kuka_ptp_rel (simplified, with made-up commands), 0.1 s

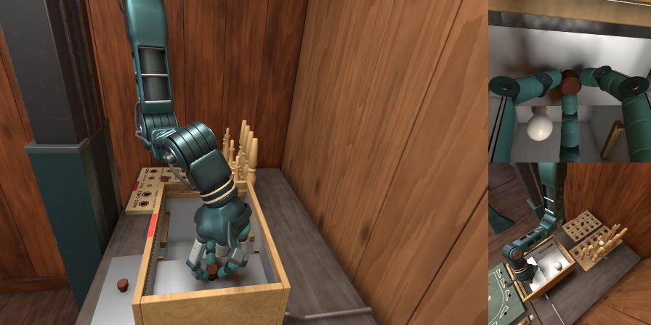R joints 71 8 103 22 -85 135, 224 -352 162, -12 -1 -99, -91 41 11, 21, tips 0 -19 153, 17 10 152, -15 9 153. Torso joints 779. Base. Camera 192 -696 557, 19 88 -44, 98 -17 8

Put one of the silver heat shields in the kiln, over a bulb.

PTP_REL {A1 0.01, A2 -0.02, A3 0.05, A4 0.00, A5 -0.02, A6 0.00}
GRIP(23.6)
